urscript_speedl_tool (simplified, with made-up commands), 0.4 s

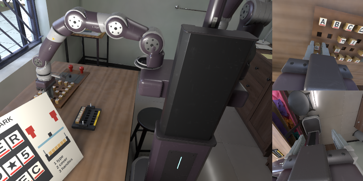R 468 382 1013, 0 100 0, 100 0 -8, 94. L -406 622 815, 0 100 0, 16 0 99, 26. Base. Camera 661, 5 54 84, 100 -10 0

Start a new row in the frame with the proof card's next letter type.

right: speedl(in_tool([0.000, 0.000, 0.000, 0.00, 0.00, 0.00]), a=5)
right: rq_move(0)
left: speedl(in_tool([-0.001, 0.000, -0.004, 0.00, -0.01, 0.00]), a=5)
left: rq_move(216)
set_base([0.000, 0.000, 0.000])
